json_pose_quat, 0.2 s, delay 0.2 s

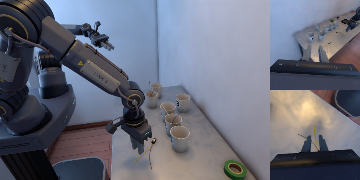R 492 -301 54, 0 0 -100, -58 81 0, 22. L 407 304 296, 66 -59 -47, -66 -75 0, 22. Camera 484 -724 511, 4 89 -46, 99 -10 -9
{"right": {"position": [0.492, -0.301, 0.054], "rotation": [0.000, -0.306, 0.952, -0.002], "gripper": 0.022}, "left": {"position": [0.407, 0.304, 0.296], "rotation": [0.184, 0.802, -0.304, 0.480], "gripper": 0.022}}

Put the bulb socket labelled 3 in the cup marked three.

{"right": {"rotation": [0.001, -0.305, 0.952, -0.002]}, "left": {"position": [0.406, 0.309, 0.297], "rotation": [0.186, 0.802, -0.304, 0.479]}}
